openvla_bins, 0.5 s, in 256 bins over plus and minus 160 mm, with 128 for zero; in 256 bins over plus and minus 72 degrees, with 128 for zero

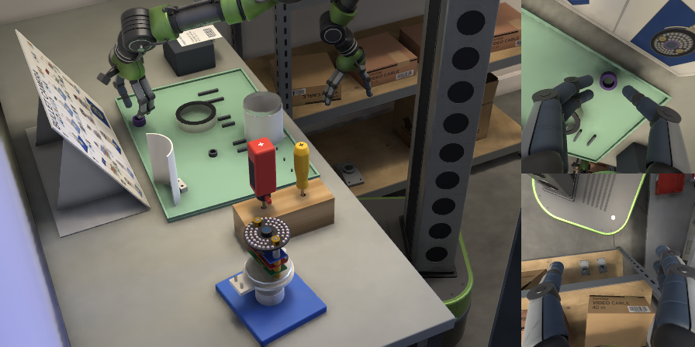R 264 -235 2239, -2 86 51, -92 19 -35, 126, tips 0 -75 146, 12 74 147, -12 74 147. L -297 -160 1768, 6 78 62, -72 -40 57, 41, tips 0 29 146, 12 -29 146, -12 -28 146. Base. Camera 1902, -4 -77 -63

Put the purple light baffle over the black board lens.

128 128 128 128 128 128 255 128 128 128 128 128 128 128 128 128 129 140 142 128 128 128 83 128 128 128 128 128 128 128 128 128 128 128 128
